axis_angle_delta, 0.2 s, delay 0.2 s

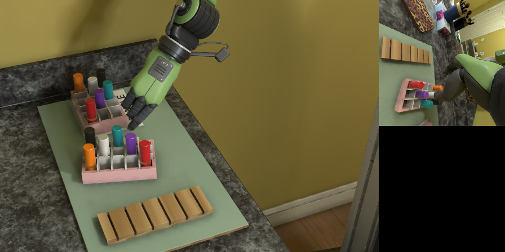R 344 -478 160, 7 -47 -88, 98 21 -3, 25, tips 15 19 124, 15 75 126, 6 43 74, -10 41 66. Base. Camera 1030 87 814, -66 -43 -61, -55 84 0

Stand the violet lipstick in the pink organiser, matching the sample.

position: 0.9 2.9 2.5; rotation: -0.25 0.29 0.92 17.1; gripper: 2.5; thumb: 0.0 0.0 0.0; index: 0.0 0.0 0.0; middle: 0.0 0.0 0.0; ring: 0.0 0.0 0.0
base: 0.0 0.0 0.0
